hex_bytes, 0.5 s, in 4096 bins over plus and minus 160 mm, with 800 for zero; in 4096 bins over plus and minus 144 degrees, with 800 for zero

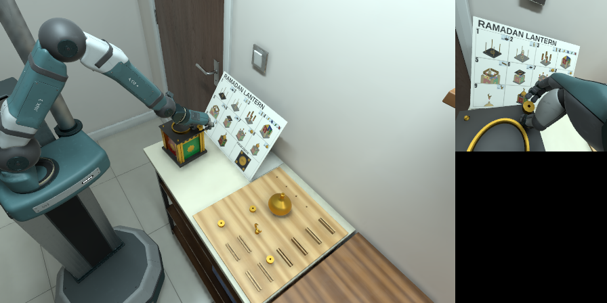R -94 780 863, -3 91 41, 100 0 8, 36, tips 12 22 124, 24 72 125, 7 75 125. Base. Camera 943, 2 73 68, 100 -3 0

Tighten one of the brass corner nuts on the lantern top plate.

78A8286647F87E47F6A167FB82E8067FE7F38018017DB804800800800
